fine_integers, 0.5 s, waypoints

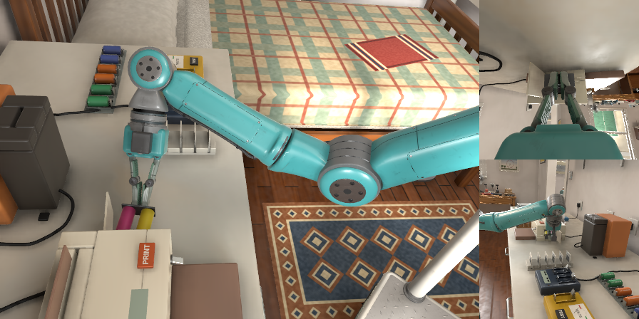R 859 392 64, -36 50 -79, -80 -60 -2, 3. Camera 484 645 631, 39 -58 -71, -76 -64 10
85926,39244,6417,-24293,12059,8236,320

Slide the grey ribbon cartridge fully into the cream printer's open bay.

83766,42799,6384,-24964,10978,8411,0
